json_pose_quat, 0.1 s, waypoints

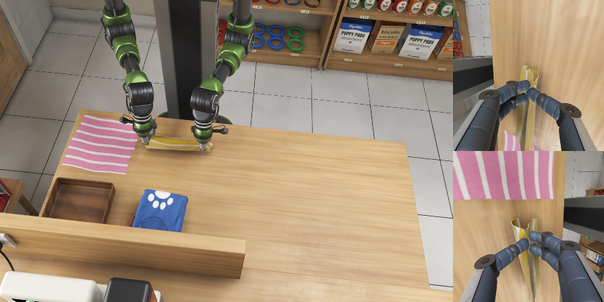R 390 -72 100, -33 0 -94, -94 1 33, 0, tips 0 -8 143, 12 9 145, -12 8 145. L 391 138 100, -33 0 -94, 94 -1 -33, 0, tips 0 6 142, 12 -6 145, -12 -7 144. Base. Camera 1273 261 1356, -56 -3 -83, -10 99 4
{"right": {"position": [0.390, -0.072, 0.100], "rotation": [0.120, 0.693, -0.701, -0.120], "gripper": 0.000, "thumb": [0.000, -0.008, 0.143], "index": [0.012, 0.009, 0.145], "middle": [-0.012, 0.008, 0.145]}, "left": {"position": [0.391, 0.138, 0.100], "rotation": [0.119, -0.700, -0.694, 0.117], "gripper": 0.000, "thumb": [0.000, 0.006, 0.142], "index": [0.012, -0.006, 0.145], "middle": [-0.012, -0.007, 0.144]}, "base": [0.000, 0.000, 0.000]}

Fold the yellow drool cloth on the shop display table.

{"right": {"position": [0.404, -0.072, 0.092], "rotation": [0.133, 0.691, -0.698, -0.135], "thumb": [0.000, 0.006, 0.135], "index": [0.012, -0.003, 0.139], "middle": [-0.012, -0.004, 0.140]}, "left": {"position": [0.404, 0.138, 0.092], "rotation": [0.133, -0.697, -0.692, 0.132], "thumb": [0.000, -0.007, 0.135], "index": [0.012, 0.005, 0.140], "middle": [-0.012, 0.004, 0.139]}}
